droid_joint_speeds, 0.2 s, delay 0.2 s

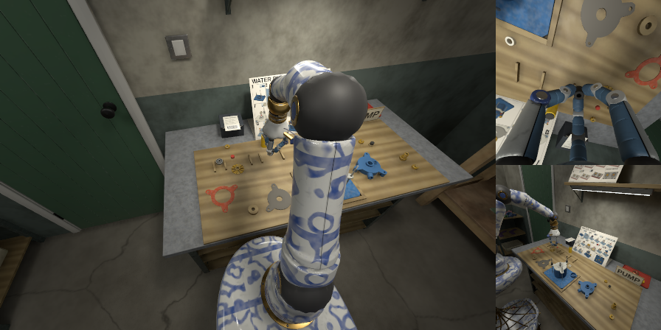R joints 12 21 -1 100 1 58 -95, 503 -98 162, 2 0 -100, 15 99 1, 11, tips 0 -12 147, 12 8 147, -11 6 146. Torso joints 524. Base. Camera 15 131 704, 62 -17 -77, -26 -97 0

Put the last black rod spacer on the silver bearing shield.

[0.42, -0.14, -0.15, 0.07, 0.04, 0.07, -0.56, 1.00, 0.000, -0.007, 0.004, 0.005, 0.002, 0.005, -0.008, 0.003, 0.005, 0.000, 0.000, 0.000, 0.00]
